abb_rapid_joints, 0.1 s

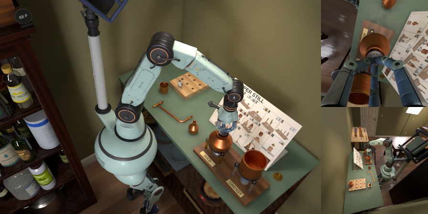R joints 45 14 107 3 56 -37, 317 -318 1097, -1 -1 -100, 98 -18 0, 6, tips 0 -10 146, 10 5 146, -10 6 146. Torso joints 318. Base. Camera -386 -792 2157, 38 54 -75, 82 -57 0
MoveAbsJ [45.4,14.3,107.1,3.0,55.5,-36.7], vmax, fine, tool0;
g_MoveTo 6.1;
Set_thumb [0.0,-9.8,146.0];
Set_index [10.1,5.4,146.0];
Set_middle [-10.5,5.7,146.1];
Set_torso [318.4];
Set_base [0.0,0.0,0.0];

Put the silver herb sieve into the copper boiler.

MoveAbsJ [45.2,14.5,107.6,2.7,54.6,-36.4], vmax, fine, tool0;
g_MoveTo 0.0;
Set_thumb [0.0,2.0,139.7];
Set_index [-5.9,-3.0,135.9];
Set_middle [5.4,-3.3,136.1];
Set_base [-0.1,0.0,0.0];
